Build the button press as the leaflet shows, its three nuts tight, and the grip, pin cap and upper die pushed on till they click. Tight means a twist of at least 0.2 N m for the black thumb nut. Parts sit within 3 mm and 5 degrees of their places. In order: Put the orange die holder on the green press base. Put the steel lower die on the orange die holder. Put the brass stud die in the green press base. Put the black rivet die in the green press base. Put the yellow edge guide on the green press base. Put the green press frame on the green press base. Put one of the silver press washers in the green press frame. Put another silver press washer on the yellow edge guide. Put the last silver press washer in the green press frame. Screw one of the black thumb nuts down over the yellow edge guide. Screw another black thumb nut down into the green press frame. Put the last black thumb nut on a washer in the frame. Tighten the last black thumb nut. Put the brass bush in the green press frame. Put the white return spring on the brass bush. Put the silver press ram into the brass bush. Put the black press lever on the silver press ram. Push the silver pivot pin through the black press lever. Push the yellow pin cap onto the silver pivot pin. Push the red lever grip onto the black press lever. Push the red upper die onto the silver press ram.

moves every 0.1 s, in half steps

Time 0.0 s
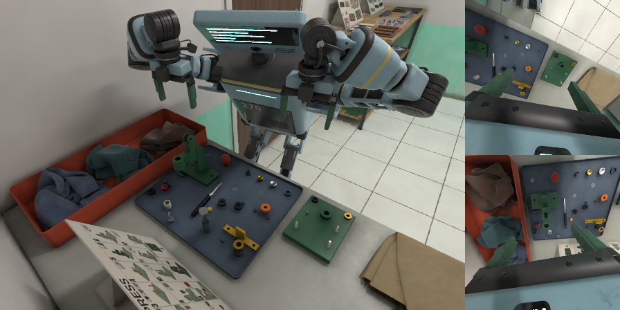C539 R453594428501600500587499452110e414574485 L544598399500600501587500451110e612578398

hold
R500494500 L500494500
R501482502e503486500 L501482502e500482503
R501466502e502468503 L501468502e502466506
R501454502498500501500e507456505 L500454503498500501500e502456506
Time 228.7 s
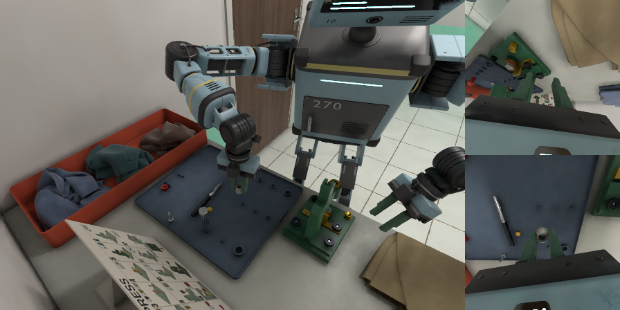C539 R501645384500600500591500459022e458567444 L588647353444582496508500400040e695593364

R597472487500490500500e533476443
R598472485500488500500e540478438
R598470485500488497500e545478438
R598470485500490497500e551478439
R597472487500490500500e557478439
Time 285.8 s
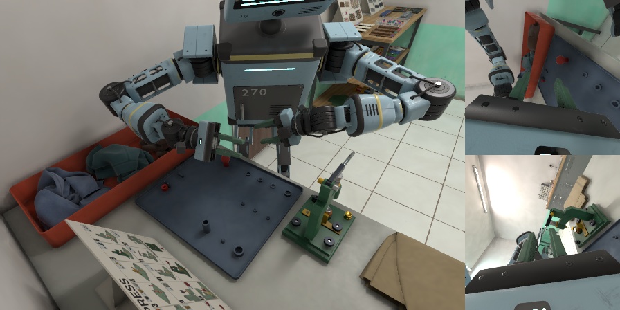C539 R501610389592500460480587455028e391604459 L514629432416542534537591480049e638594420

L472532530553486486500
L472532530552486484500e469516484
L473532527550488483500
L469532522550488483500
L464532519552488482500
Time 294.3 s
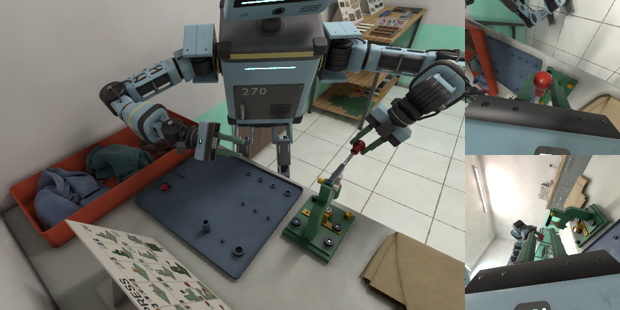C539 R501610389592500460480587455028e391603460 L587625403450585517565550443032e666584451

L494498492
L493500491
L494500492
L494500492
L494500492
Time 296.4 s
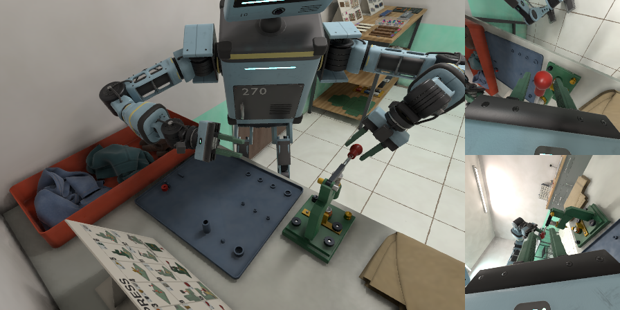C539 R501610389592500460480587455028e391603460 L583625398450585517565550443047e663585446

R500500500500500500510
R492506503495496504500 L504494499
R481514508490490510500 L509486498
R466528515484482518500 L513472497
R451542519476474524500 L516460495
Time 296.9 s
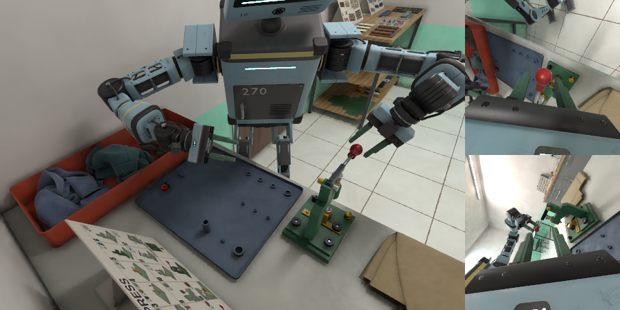C539 R495614391595506469477579444038e390601462 L586620398450585517565550443047e663584446

R440548525471468528500 L516448495
R434552527470464529500 L512440496
R434552527468462528500 L506448498
R436552526469462525500 L501466502
R435552524469460522500 L500482500
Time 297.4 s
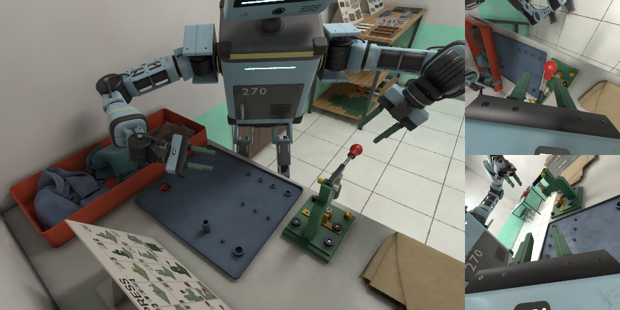C539 R477628398597526498484553416038e388598465 L588607397450585517565550443047e663580446

R436550526469458519500
R436548526471456515500
R434548527472456512500e508502481
R433550525470454511500
R433548525472452510500
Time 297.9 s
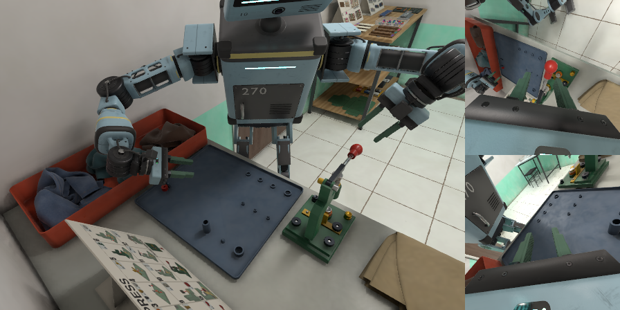C539 R458642405587541528518526405038e389599462 L588607397450585517565550443047e663580446

R433550525475452507500
R432550524477450506500
R430550525477448503500
R430550525477446500500
R432548524480448498500
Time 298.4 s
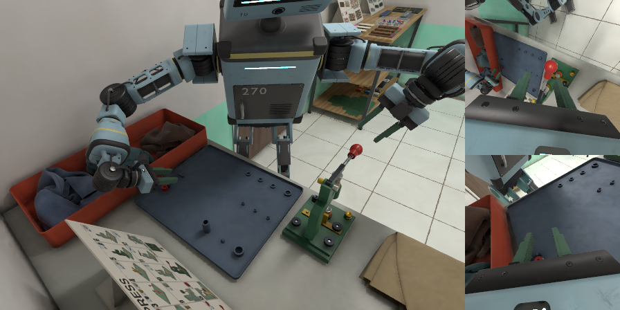C539 R439656412566552554560507420038e393603456 L588607397450585517565550443047e663580446

R438544521485452497500
R453532515489462499500
R471522508492474499500e507498487
R485512504
hold
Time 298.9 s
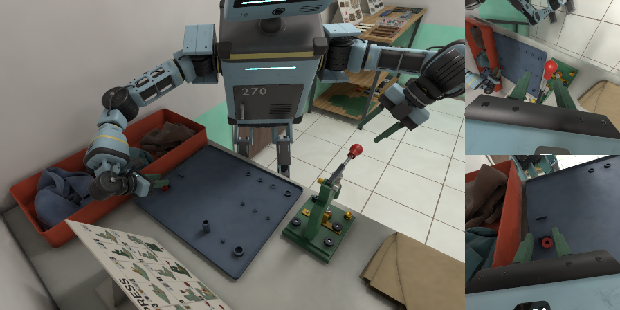C539 R429662415552556565578500437038e396605451 L588607397450585517565550443047e663580445

hold
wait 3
R502504499500498500500
R503510498498498501500
R502518496498498501500
R501524494498498501500
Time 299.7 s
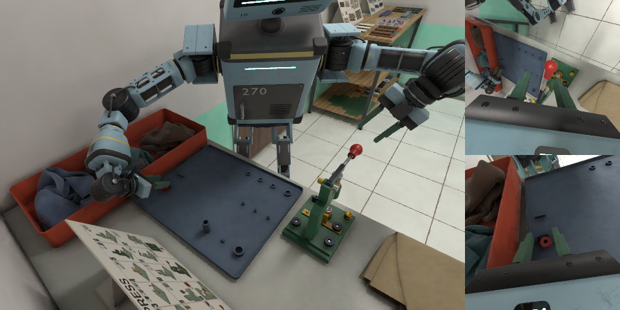C539 R430664414551557565579500438038e397606450 L588607397450585517565550443047e663580445

R500528497
R502530499
R500522500
R500514500
hold
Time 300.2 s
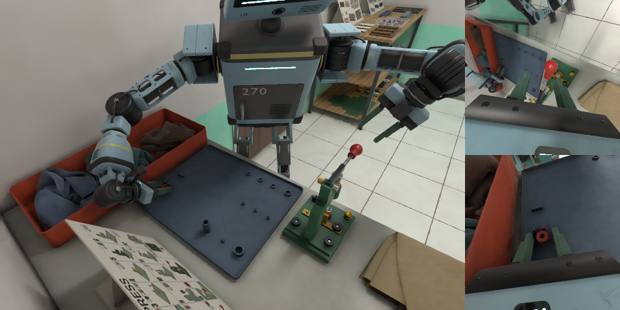C539 R430671414550557565579500439038e399609449 L588607397450585517565550443047e663580445

hold
R500500500500500500462
hold
hold
hold
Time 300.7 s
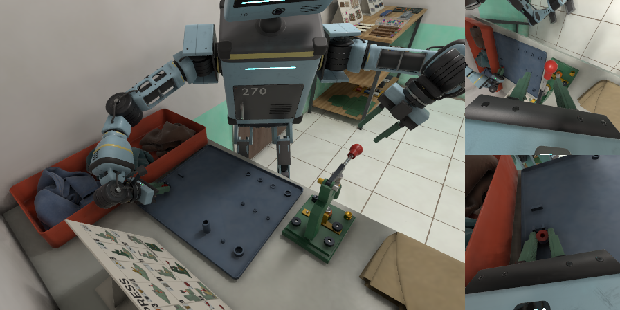C539 R430671414550557565579500439023e399609449 L588607397450585517565550443047e663580445

hold
hold
R500492500 L493498495496506495510
R502482499 L486494488491512489500
R510472497500504500500 L473486478487520480500
R523464494500510500500 L462482469482528471500e444462432
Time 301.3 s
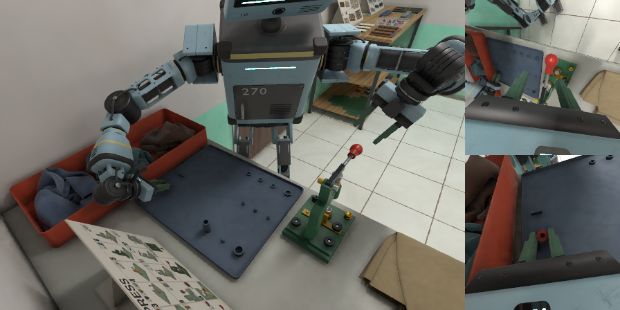C539 R431666413552557564578500437023e398607450 L584605393462591516563538432057e658578439

R550464486499518498500 L454478462478532466500
R577470477499528498500 L452476459477534465500
R592478475500534500500 L454478462477534465500
R600476471500538500500 L458476464478530469500
R602478470500540500500e495502507 L469482474484522477500e448458473
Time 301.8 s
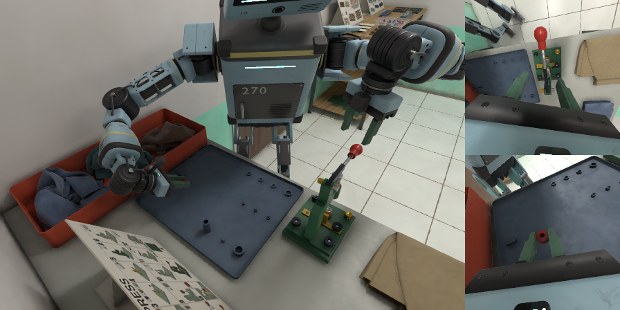C539 R454659407567557546556500417023e396606452 L571599383495600503545505411057e638567421

R603478469499540498500e494498502 L481490482490514485500e467460491
R603482469499538498500 L493494491494506492500e486476498
R600486469500538500500
R600488469500540500500
R600490469499540498500
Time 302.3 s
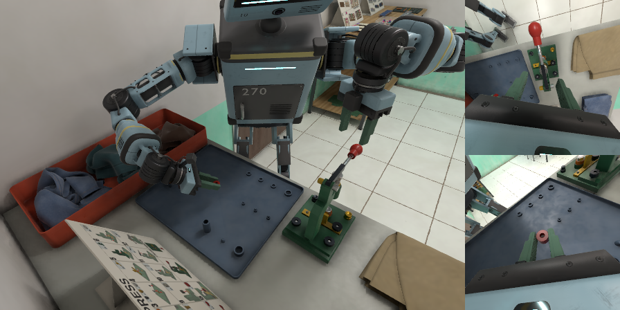C539 R483654399580557519523501403023e397606451 L570598381500600500541500409057e634561420

R596490467497538500500
R595492468498538501500
R596494467500538500500e523496464
R595494468500538500500
R584494471498536501500
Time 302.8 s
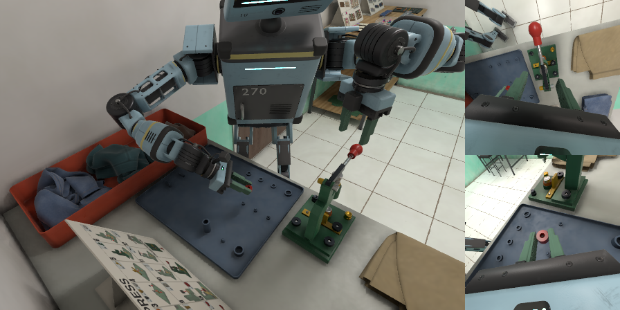C539 R509652391581558491488501401023e403607443 L570598381500600500541500409057e634561420

R572496475498530501500e533474451
R565498476497526500500e537478453
R564500477497526500500e542498459
R563502480500526500500e546534471
R566502480500526500500e553570483
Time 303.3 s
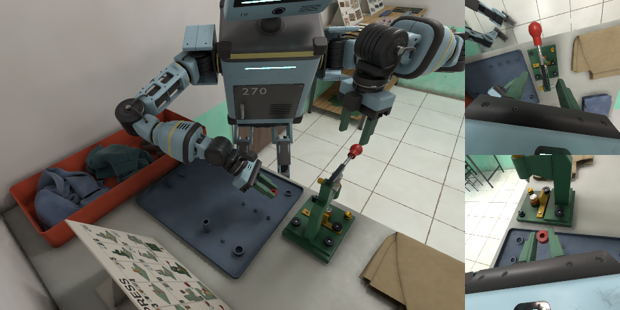C539 R527652386576558471465500406023e414606431 L570598381500600500541500409057e634561420

R574504474500532500500e572594488
R585504468500538500500e594592484
R588502466499538498500e606574482
R583502467497534500500
R566502468498524501500
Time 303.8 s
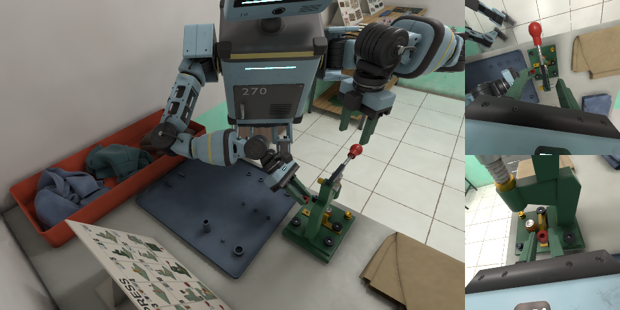C539 R550653378564557449438500421023e439627427 L570598381500600500542500409057e634561420

R549502469500512500500
R531502475500504500500
R517500486
R508500494
hold
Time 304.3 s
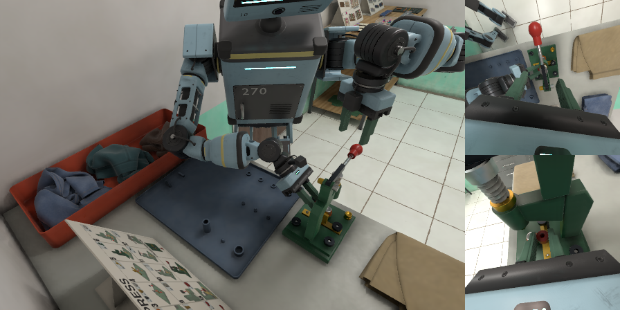C539 R556653373562557447435500424023e449628425 L570598381500600500541500409057e634561420

hold
hold
R500500500501502502500
R501500502
R504502499501502502500
R506504495
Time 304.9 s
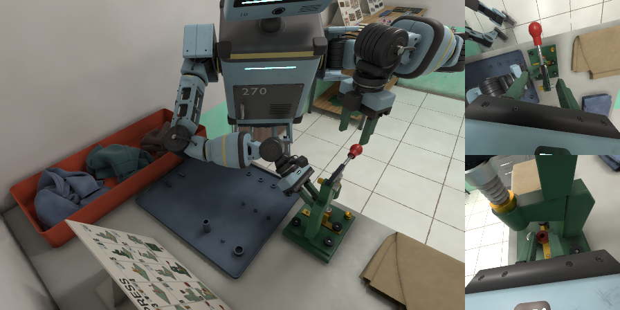C539 R557653373561559447434500425023e450629425 L570598381500600500541500409057e634561420

R508504494
R508502494
R508504494
R508504494
R508504494
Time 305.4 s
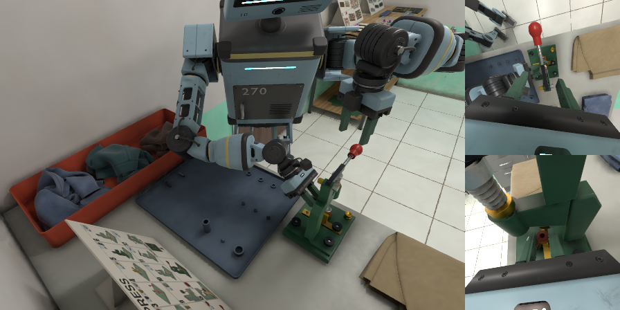C539 R559654371561559447434500425023e453629424 L570598381500600500542500409057e634561420

R507504492
R507506492
R506506495
R505508496
R502510499
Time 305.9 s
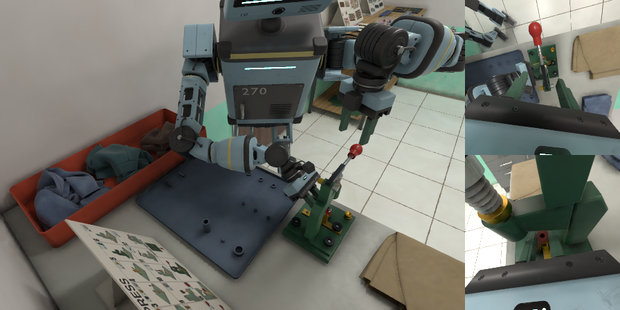C539 R561656369561558447434500425023e455629424 L570598381500600500541500409057e634561420

R500500500
hold
hold
hold
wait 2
R500500500500500500515
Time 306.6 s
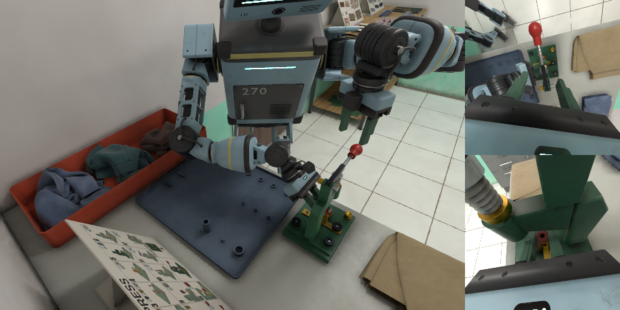C539 R561656369561559447434500425023e455629424 L570598381500600500541500409057e634561420

R500500500500500500508
hold
hold
hold
R498502501 L504506505
R498506501 L510514513
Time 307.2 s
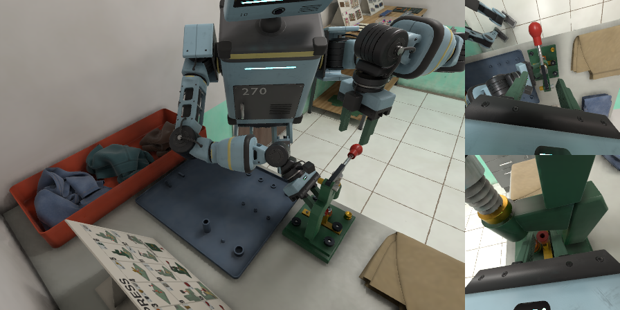C539 R561656370561559447434500425031e455629424 L570598381500600500541500409057e634561420

R500510503502500499500 L520528522
R500512503500500497500 L529538533
R498510501 L535546541502502499500
R498508501499500498500 L536550543
L535550541
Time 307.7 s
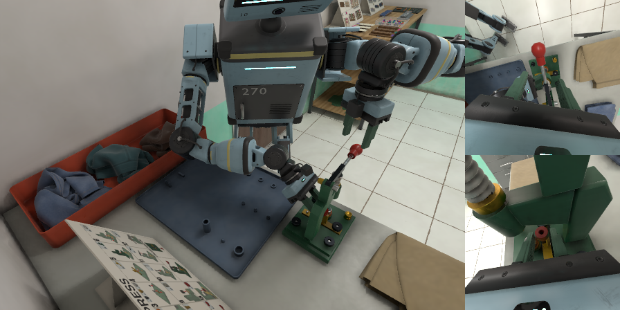C539 R560658370562558447434501425031e454631425 L578609391501600500541500409057e645568426

L534548537
L527546530503502500500
L519544521e523518520
L509542511e514514512
L502538503e505514503
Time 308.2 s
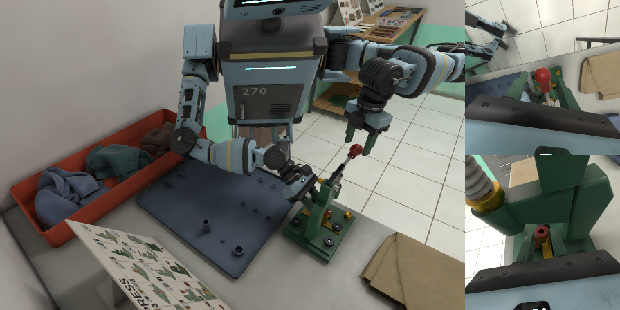C539 R560659370562557447434501425031e454631426 L584622398501600501540501408057e652574432

L500530500e504510502
L500518500
L500508500
L500504500
hold
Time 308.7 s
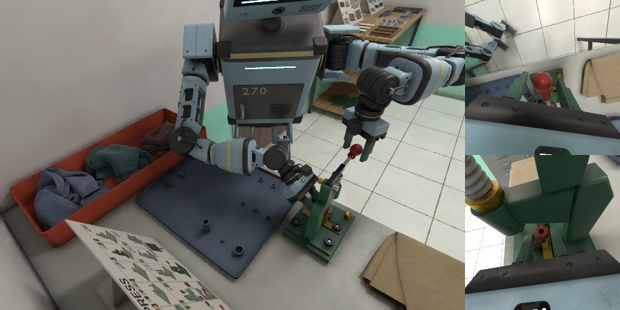C539 R560659370562558447434501425031e454631426 L584626398501600501540501408057e653575432

hold
L500498500
R502500499500498500469 L499498498500498500460
L499498498500498500460
L500498500500500500460
L500500500500500500464
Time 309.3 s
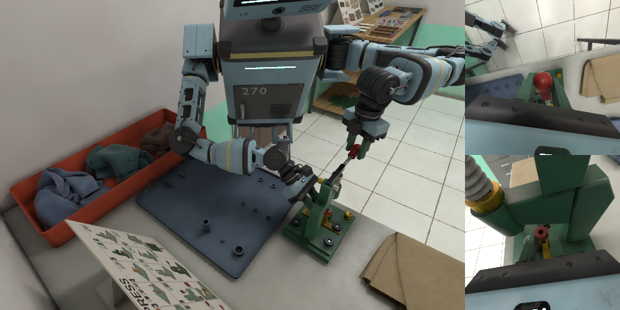C539 R561658370562557447435501424023e454630425 L584626398501600501541501409034e653575432

L498500501
hold
hold
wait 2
R500496500
R500494500
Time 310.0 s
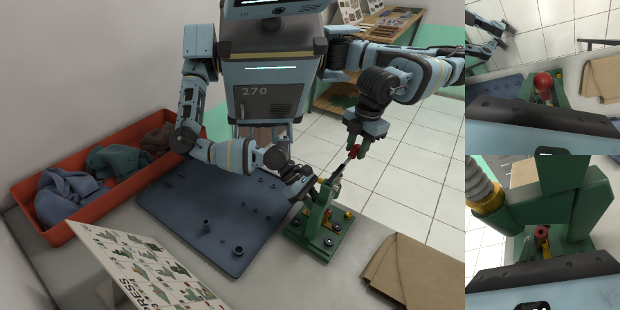C539 R561658370562558447435501424023e454630425 L584626398501600501542501409033e653575432

R504490505
R506488511
R511488514
R514492517
R519492523499500498500
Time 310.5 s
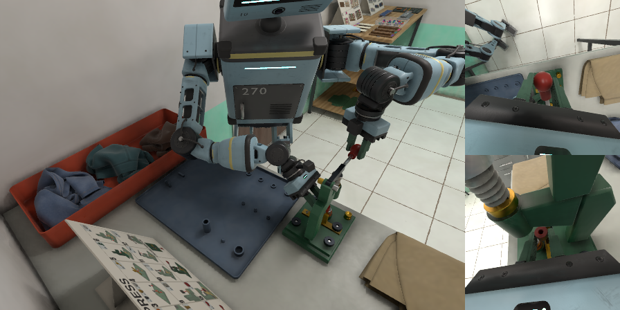C539 R562656371561558445433499425023e455630425 L584626398501600501542501409033e653575432

R524490530
R520494525
R506500508
R502500503
hold
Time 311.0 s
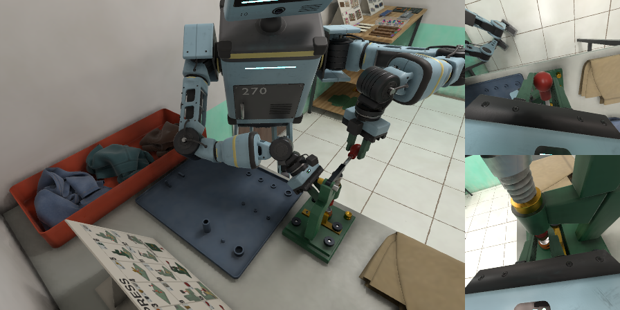C539 R565655376562557447435501424023e458632426 L584626398501600501542501409033e653575432

hold
R500498500
R500496500501500502500
R500494500
R500492500
R499492498
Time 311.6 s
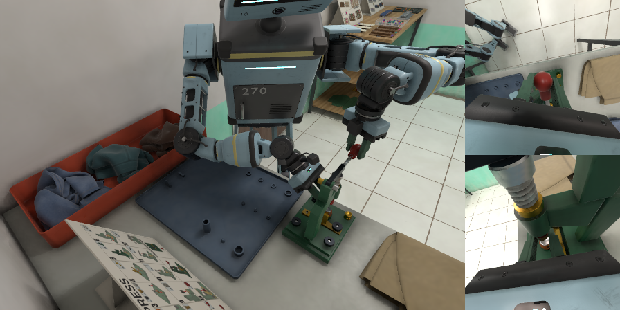C539 R566653376562558447435500424023e458631425 L584626398501600501542501409033e653575432

R499490498
R500490500
R500490500
R500492500
hold
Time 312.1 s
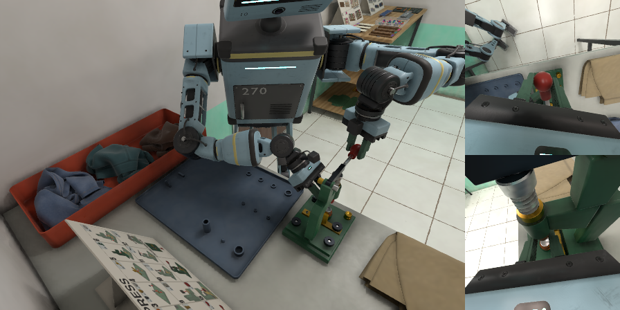C539 R565652376562558447435501424023e458630425 L584626398501600501542501409033e653575432

R500500500500500500500 L500500500500500500500
hold
hold
hold
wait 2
R500500500500500500514 L498500501500500500522
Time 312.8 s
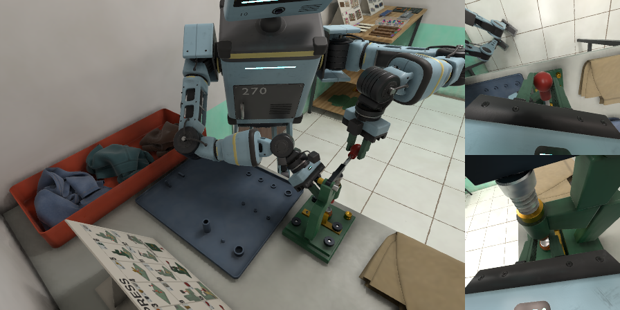C539 R565652376562558447435501424024e458630425 L584626398501600501542501409033e653575432

R501500502499500498509
L500500500500502500500
hold
R497500500
R494500505 L500494500
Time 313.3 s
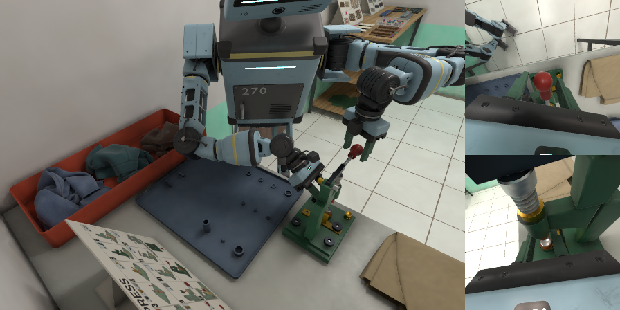C539 R565652376562557447435501424032e458631425 L584626398501600501542501409055e653575432

R487502510 L500484500
R476504522 L499470498
R465502530 L498456497
R454500529 L488448489
R443496525500500500523 L477444477
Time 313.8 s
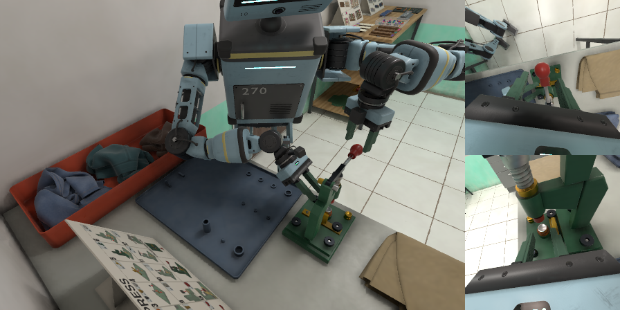C539 R556652383562557447435501424032e449633428 L583615396501600501542501409055e651572431

R430486518 L464442462500502500500
R416476511e419476514 L456442451e447464463
R411472507e412466514 L454444449
R413472506 L458448454499502498500
R434478504 L468458464
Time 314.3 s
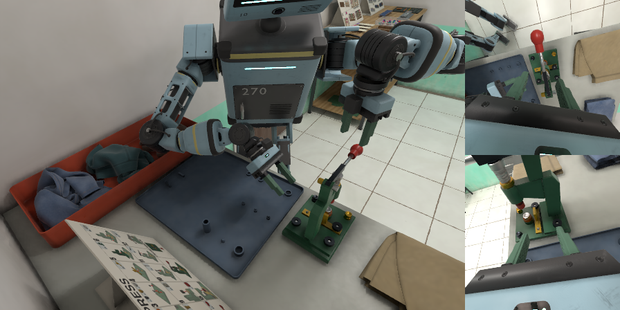C539 R533645385562557446434500425055e428627433 L571600383501600501540501408055e637563421

R458486502 L478472476
R482494499 L491488489
hold
hold
R500500500
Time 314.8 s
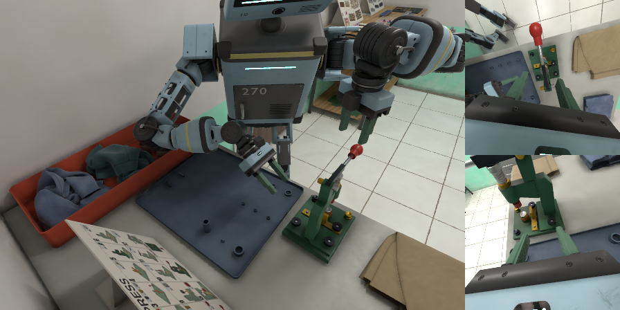C539 R529644385562557447435500424055e422625435 L570598381501600501540500408055e633561419

hold
hold
hold
hold
hold
